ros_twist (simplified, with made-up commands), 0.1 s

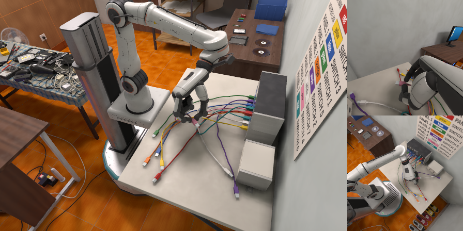R 474 -260 131, 29 -44 -85, -75 -65 7, 0, tips 24 52 154, 26 82 156, 9 64 89, -14 60 80, -31 60 72. Base. Camera 618 -735 698, -29 62 -73, 93 37 -5

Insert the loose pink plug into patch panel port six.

twist: {linear: {x: 0.020, y: 0.204, z: 0.022}, angular: {x: -0.03, y: -0.02, z: 0.69}}
gripper: {position: 0.000}
thumb: {thumb_x: 0.000, thumb_y: 0.000, thumb_z: 0.000}
index: {index_x: 0.000, index_y: 0.000, index_z: 0.000}
middle: {middle_x: 0.000, middle_y: 0.000, middle_z: 0.000}
ring: {ring_x: 0.000, ring_y: 0.000, ring_z: 0.000}
little: {little_x: 0.000, little_y: 0.000, little_z: 0.000}
cmd_vel: {linear: {x: 0.000, y: 0.000}, angular: {z: 0.00}}
